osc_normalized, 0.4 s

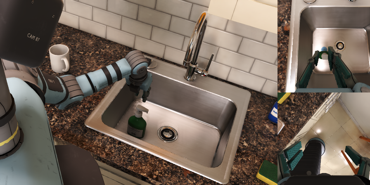R 553 -211 1126, 0 0 -100, 0 -100 0, 120. L 474 472 965, 28 27 -92, 71 -71 1, 27. Camera 72 -312 1789, 33 66 -68, 93 -36 10

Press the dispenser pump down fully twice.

[0.000, 0.000, 0.000, 0.000, 0.000, 0.000, -1.00, -0.138, -0.137, 0.263, -0.002, -0.001, -0.003, -0.59]
